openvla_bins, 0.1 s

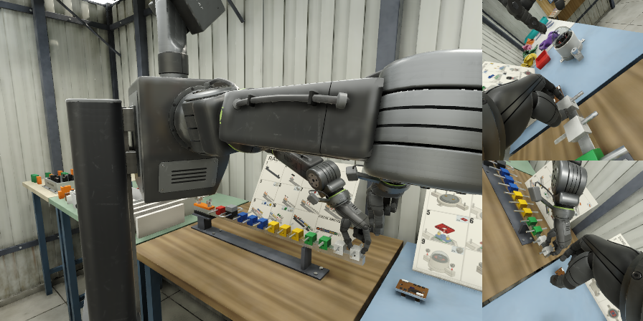R 285 139 600, 0 98 17, 25 -17 95, 20, tips 12 17 105, 12 62 105, 6 36 62, -8 34 55, -18 33 49. L 293 224 718, 2 99 17, -77 -9 63, 7, tips 12 -29 102, 12 -59 105, 6 -38 53, -9 -36 47, -18 -35 43. Base. Camera 454, -1 -99 -17

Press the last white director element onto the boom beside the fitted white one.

128 128 128 128 128 128 61 128 128 128 128 128 128 128 128 128 128 128 128 128 128 128 128 128 128 128 128 128 0 127 137 130 126 116 130 128 128 128 128 128 128 128 128 128 128 128 128
